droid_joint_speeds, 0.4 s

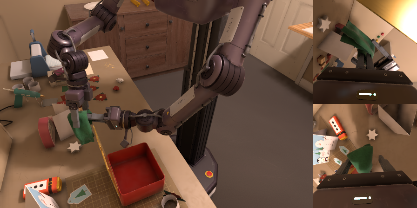R joints 25 22 -33 84 -73 -54 153, 500 -103 177, 19 16 -97, -74 -63 -25, 84. L joints 41 13 -125 57 62 0 -173, 483 -85 182, 65 -76 -1, 34 28 90, 5. Torso joints 899. Base. Camera 749 505 747, -56 -53 -64, -70 71 2

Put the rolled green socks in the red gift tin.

[0.00, 0.00, 0.00, 0.00, -0.01, 0.00, 0.01, 0.66, 0.00, 0.00, 0.00, 0.00, 0.00, 0.00, 0.00, 0.99, 0.000, 0.000, 0.000, 0.000]
